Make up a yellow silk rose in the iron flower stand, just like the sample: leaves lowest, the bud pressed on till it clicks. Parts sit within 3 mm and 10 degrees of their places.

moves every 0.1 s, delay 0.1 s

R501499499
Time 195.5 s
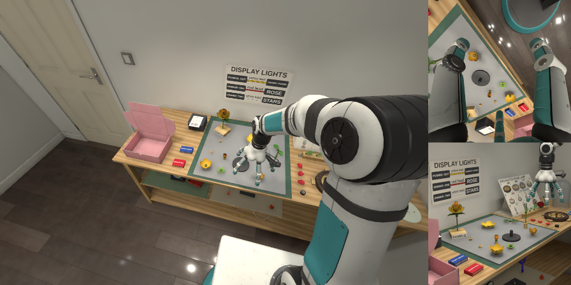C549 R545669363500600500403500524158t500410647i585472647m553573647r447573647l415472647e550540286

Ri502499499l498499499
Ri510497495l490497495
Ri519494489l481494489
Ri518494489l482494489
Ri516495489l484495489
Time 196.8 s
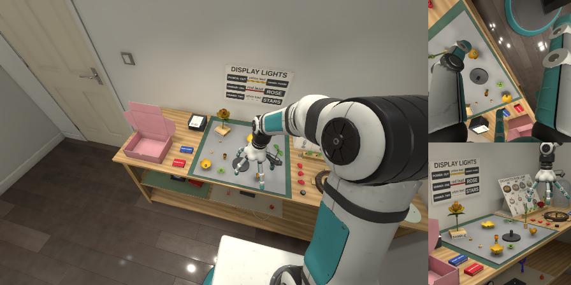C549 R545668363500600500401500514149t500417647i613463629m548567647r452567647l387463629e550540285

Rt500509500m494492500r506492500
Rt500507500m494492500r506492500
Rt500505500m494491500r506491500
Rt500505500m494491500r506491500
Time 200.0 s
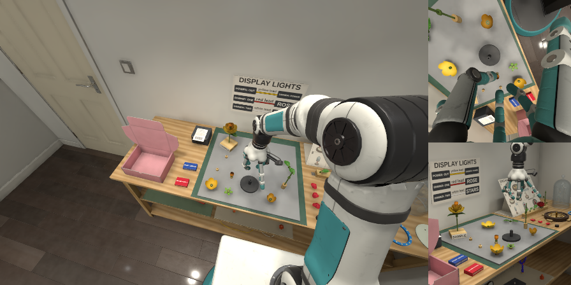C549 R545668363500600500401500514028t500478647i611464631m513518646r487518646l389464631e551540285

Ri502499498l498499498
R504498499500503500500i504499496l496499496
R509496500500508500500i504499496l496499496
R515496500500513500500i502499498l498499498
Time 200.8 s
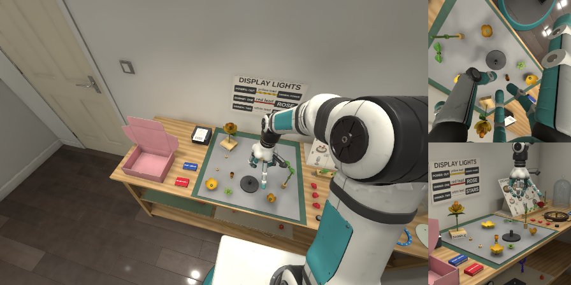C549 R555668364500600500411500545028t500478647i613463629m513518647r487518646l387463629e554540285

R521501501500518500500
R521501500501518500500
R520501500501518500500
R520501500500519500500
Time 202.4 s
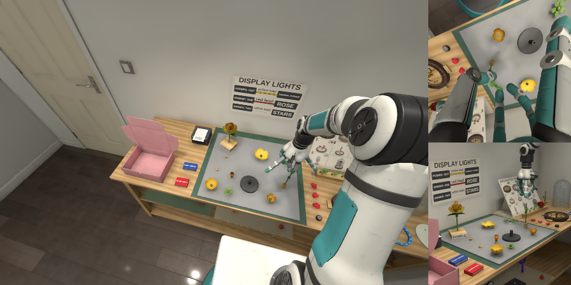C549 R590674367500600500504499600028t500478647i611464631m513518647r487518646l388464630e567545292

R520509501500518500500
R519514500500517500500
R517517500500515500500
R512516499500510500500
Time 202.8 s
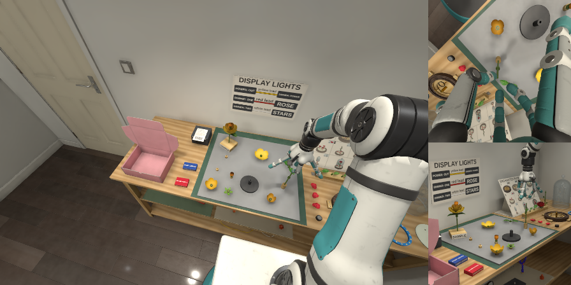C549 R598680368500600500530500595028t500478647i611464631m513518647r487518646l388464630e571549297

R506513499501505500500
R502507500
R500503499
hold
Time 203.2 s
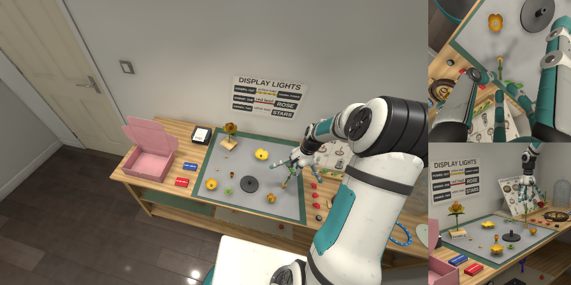C549 R600684368500600500534500594028t500478647i611464631m513518647r487518646l388464630e573551299

hold
hold
R501508500
R500517500
R500523500
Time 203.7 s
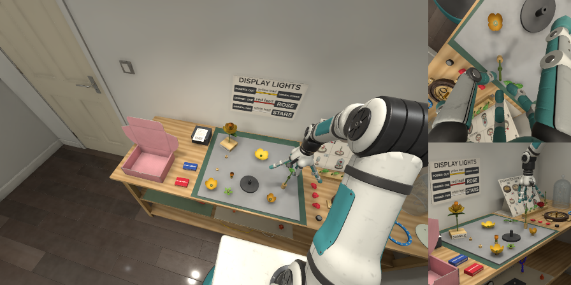C549 R600687368500600501534499594028t500478647i611464631m513518647r487518646l388464630e574553301

R500526500
R500527499
R500525499t500502500m499499500r501499500
R500519499t500505500m497496500r503496500
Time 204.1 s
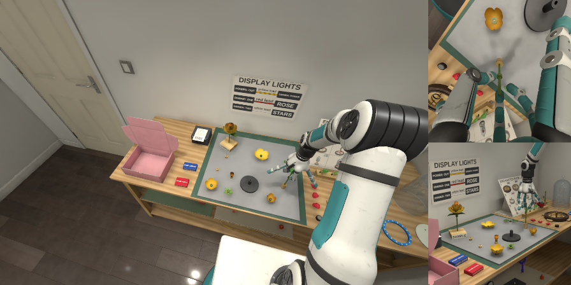C549 R599699368500600500534500594028t500478647i611464631m513518647r487518646l388464630e576559307

R500512499t500505500
Rt500505500m497496500r503496500
R501500499t500505500m497496500r503496500
Rt500505500m497496500r503496500
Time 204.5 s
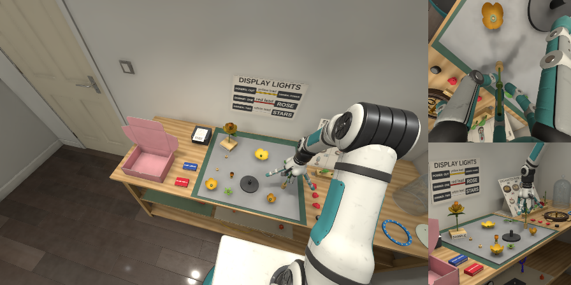C549 R599704368500600501534500594017t500484647i611464631m510514647r490514647l388464630e577561309

Rt500505500m497495500r503496500
R500499499m497495500r503495500
Rt500503498i501500499m498498498r502498498l499500499
Rt500506496i499500501m497496496r503496496l501500501
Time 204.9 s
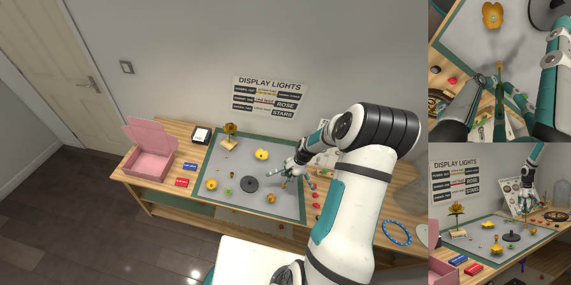C549 R600704368500600501534499594011t500487648i611464631m508511648r492511648l389464631e577561309

Rt500507495i496501504l505501504
R500498499t500506496i494502505l506502505
R500492499i494502505l506502505
R500485499i495502504l506502505
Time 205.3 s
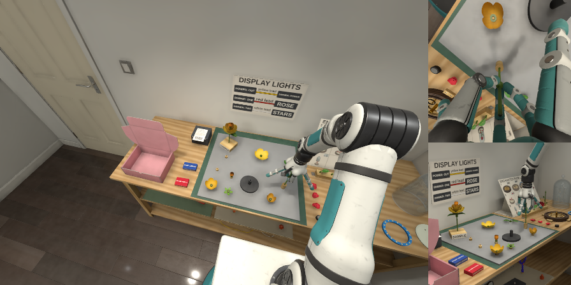C549 R599703368500600501534500594010t500488646i606465635m508511646r492511646l394465635e576560308

R501480499t500505498i496501503l505502504
R500478498i497501502l502501502
R499477498499501500500
R495476499499503500500i497501502
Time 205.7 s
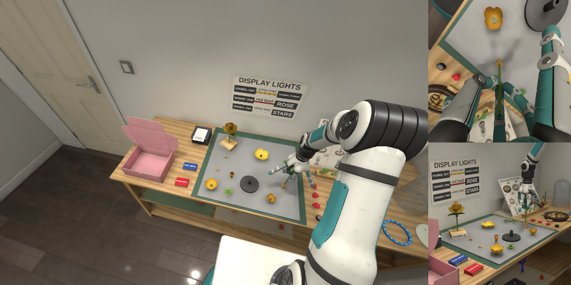C549 R599695368500600501534499594010t500488647i602467639m508511646r492511646l398467639e574555304

R486475501500509500500
R477476501500514500500i497501502
R472482501500516500500
R471489501500517500500
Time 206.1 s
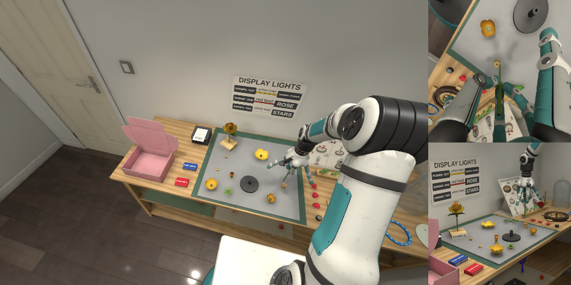C549 R592684369500600500549500587010t500488647i599468640m508511646r492511646l399467639e569550299

R471493501500518500500
R471494502500518500500
R471496501500517501500
R471497501500517501500
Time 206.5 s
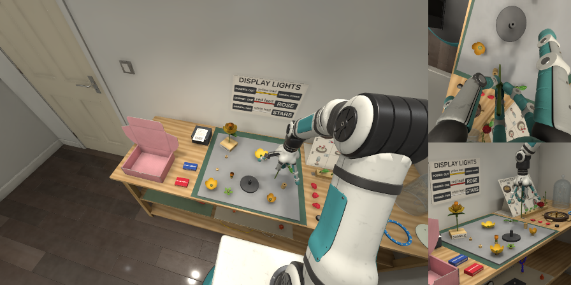C549 R579682370501600500571499571010t500488647i598468641m508511646r492511646l399467639e563548298

R471497501500518500500
R471498501501518500500
R471500501501517501500
R472502501500517501500
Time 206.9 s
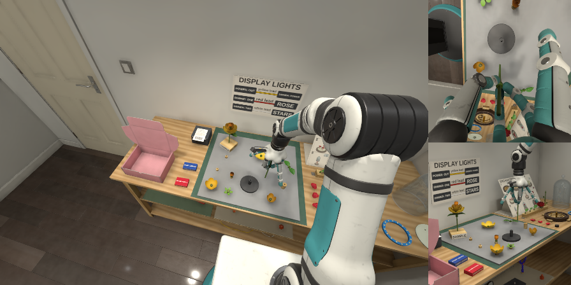C549 R565681371501600500587499549010t500488647i598468641m508511646r492511646l399467639e557547298

R474506501500516500500
R479508500500513500500
R487508499500508501500t500506497i499500501m496497498
R495508499
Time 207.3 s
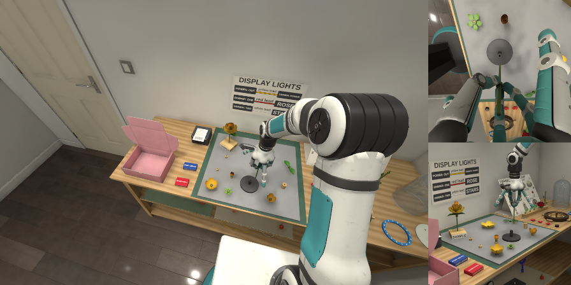C549 R555684372501600500596499529010t500488647i598468641m508511646r492511646l399467639e554549300

R499505499500501500500i499500500
Rt500505497i503499498
R501499499
Ri500500499
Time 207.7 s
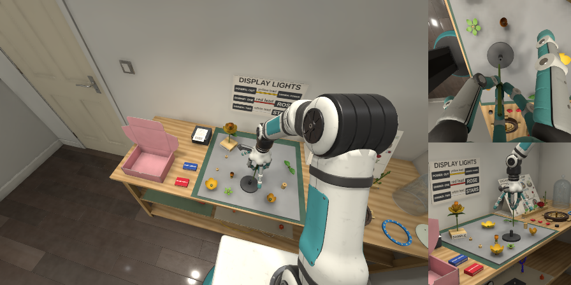C549 R554686372501600499596499527010t500488646i599468640m507511647r492511646l399467639e553550301

Ri501500499
Ri500500499
Ri497501502
hold
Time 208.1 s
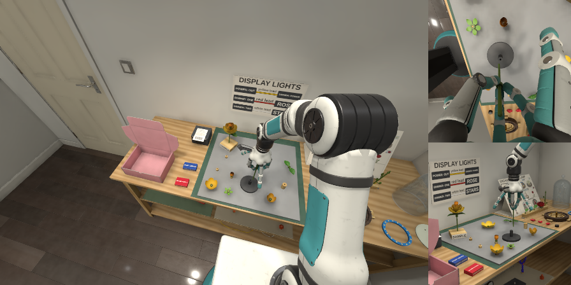C549 R554686372501600499596500527010t500488646i599468640m507511647r492511646l399467639e553550301

Ri495502503
hold
R500500499
R497503502
R495506505
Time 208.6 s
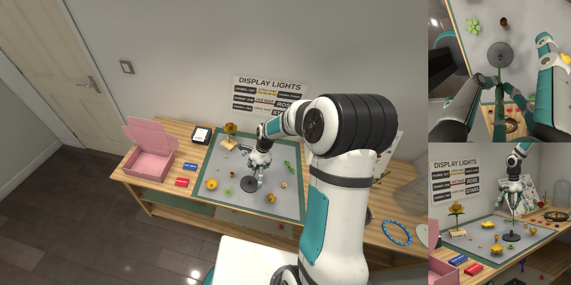C549 R553687372501600499596500527010t500488646i594470643m507511647r492511646l399467639e553550302

R496508504
R498508501
R500507500
R501505499
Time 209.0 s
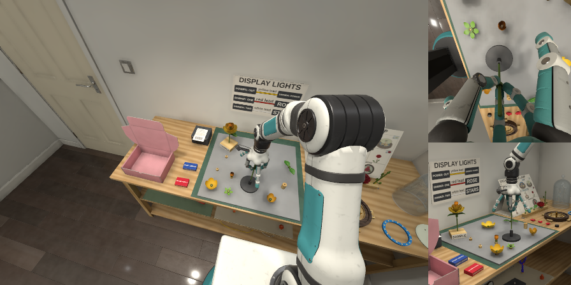C549 R552690374501600499596500527010t500488646i594470643m507511647r492511646l399467639e552553305

R501504499
R501503498501500500500
hold
R500500499
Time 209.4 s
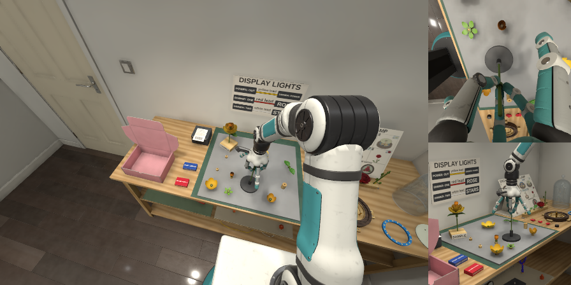C549 R552692374501600500596499527010t500488646i594470643m507511647r492511646l399467639e552553306

hold
R501499499
hold
R501500498
R500502499
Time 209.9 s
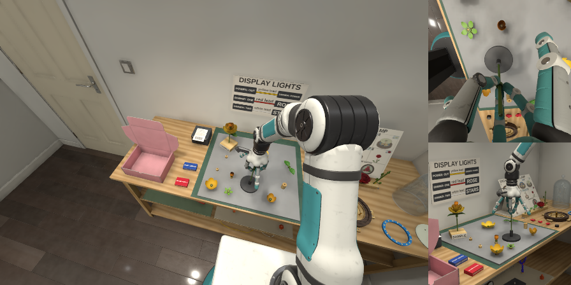C549 R552693374501600500596499527010t500488646i594470643m507511647r492511646l399467639e552553306

hold
R501500499
hold
hold
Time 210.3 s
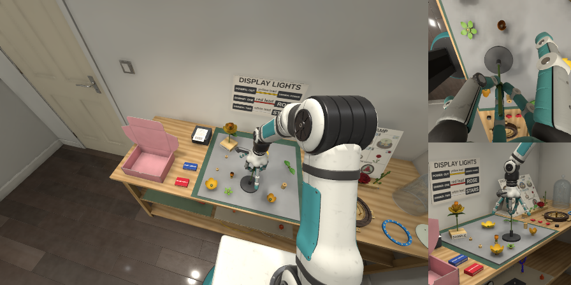C549 R552693374501600500596499527010t500488646i594470643m507511647r492511646l399467639e552554306

hold
R501506498i499500500m497495497r504496498
R501512497
R501513497
R501511498
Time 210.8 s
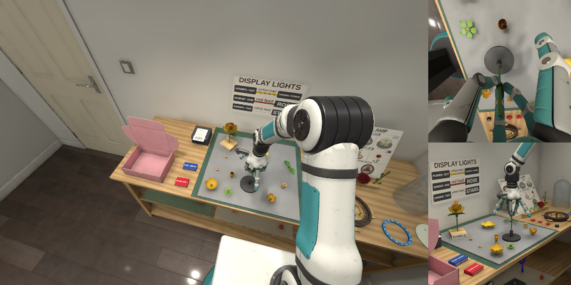C549 R552697373501600500596499527010t500488646i593470643m508511647r492511647l399467639e552556309

R501508498
R501504499t500503498m497497498r503497498
R501502499t500501499m499499499r501499499l499500500
Rt500499500m500501500r500501500
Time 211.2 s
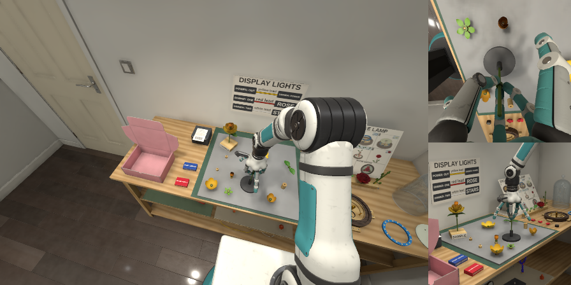C549 R552701373501600500596499527010t500487646i593470643m508511647r492511647l399467639e552557310

Rr499501500
Rm501501500
Rt500499500m501501500r499501500l501500501
Rt500497500m502502500r498503500
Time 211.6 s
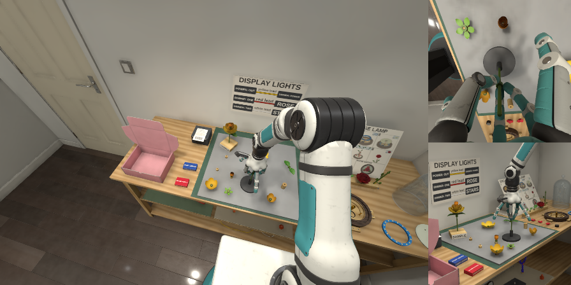C549 R552701373501600500596499527013t500486647i593470643m509512647r491512647l399468639e552557310

Rt500494500i507498496m503504500r497505500l497499497
Ri511496493r497504500l493497494
Rt500496500i512496492m502503500r498502500l491497493
Ri510497493l492497494
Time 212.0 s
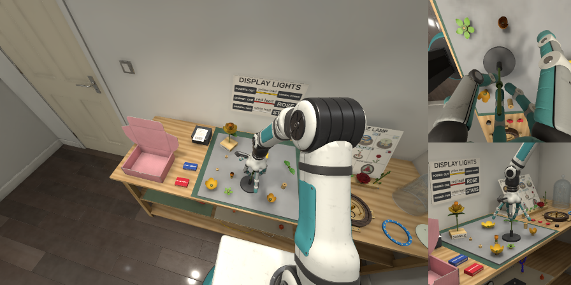C549 R552701373501600500596499527023t500481647i600467639m511515647r488516647l398467638e552557310

Ri508498494
Ri506498495l496499496
Ri505498496l495499496
Rl496499496
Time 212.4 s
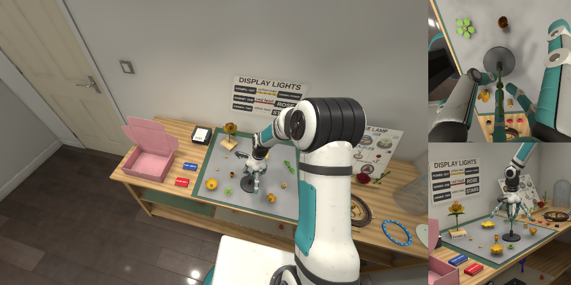C549 R552701373501600500596499527025t500479647i610464631m512516647r488517647l391465632e552557310

hold
hold
R500490499
R501480499t500498500m501501500r499501500
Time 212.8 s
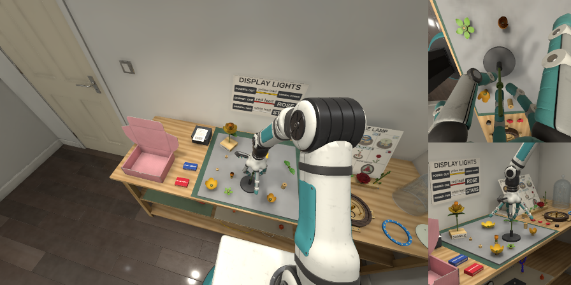C549 R552700373501600500596499527025t500479647i613463629m512517647r488517647l388464629e552557309

R502474504t500495500m503504500r497504500
R504475510500501500500t500492500m505507500r495507500
R514485520500502500500t500492500m505507500r495507500
R527497527500502500500
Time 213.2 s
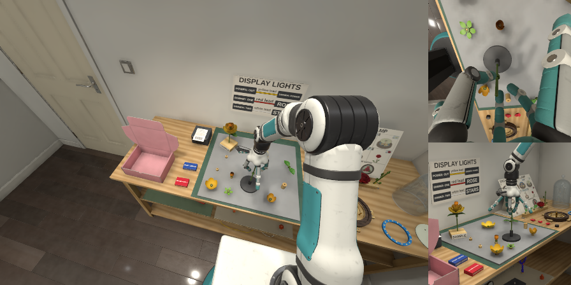C549 R553690377501600500596499527036t500473647i613463629m515521647r485521647l387464629e554554307

R540506524
R548511517500501500500
R551514512
R551516509
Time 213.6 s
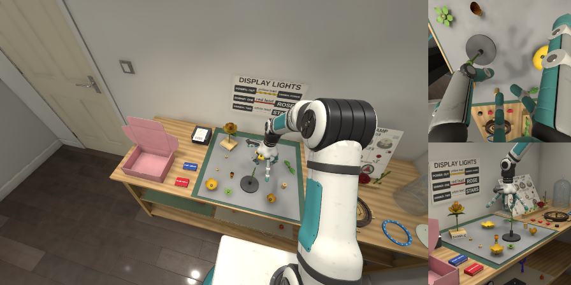C549 R571694387500600500597500524045t500469647i613463629m518524647r482524647l387464629e563562314

R551517508
R551518507
R550519507
R550520507
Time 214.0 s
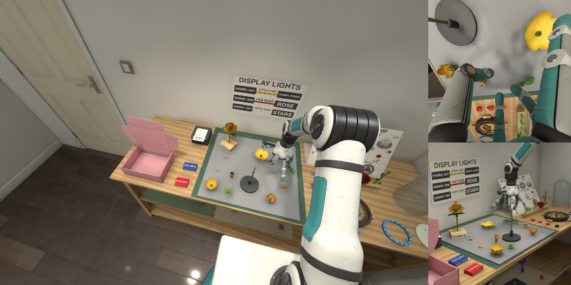C549 R594702391500600500597500524045t500469647i613463629m518524647r482525647l387464629e575572319

R549521506
R545523505
R536525504
R527524503
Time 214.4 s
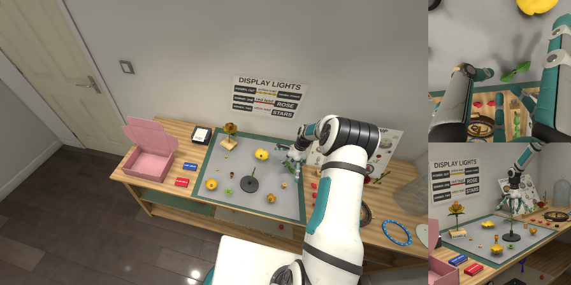C549 R614712394500600500597500524045t500469647i613463629m518524647r482525647l387464629e585585322

R515518501
R506512500
R501505499
R499501499
